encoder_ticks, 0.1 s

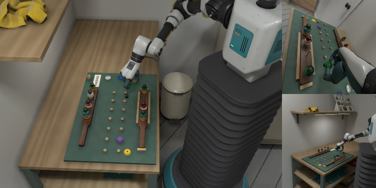R joints -32 61 122 40 -40 15, 339 -362 83, 0 0 -100, 95 32 0, 15, tips 17 26 107, 17 67 108, 6 45 65, -10 42 58, -21 41 52. Torso joints 441. Base. Camera 837 521 1048, -37 -60 -71, -85 53 0
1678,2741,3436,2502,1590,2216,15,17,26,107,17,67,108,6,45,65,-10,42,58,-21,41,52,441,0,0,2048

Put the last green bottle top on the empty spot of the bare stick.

1691,2625,3536,2417,1460,2216,0,17,29,105,18,63,107,6,45,65,-10,42,58,-21,40,53,441,0,0,2048
